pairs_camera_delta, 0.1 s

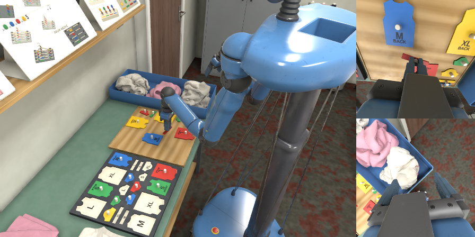R 217 -292 1808, -28 50 82, 80 -35 49, 94. L -58 50 1610, -3 79 62, 38 -56 73, 11. Base. Camera 1105, 2 -79 -62

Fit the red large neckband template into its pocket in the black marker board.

R: position x=+0 y=+0 z=+0 | L: position x=-28 y=+23 z=-33 rotation rx=+0.1 ry=-2.2 rz=-1.7 grip=-11
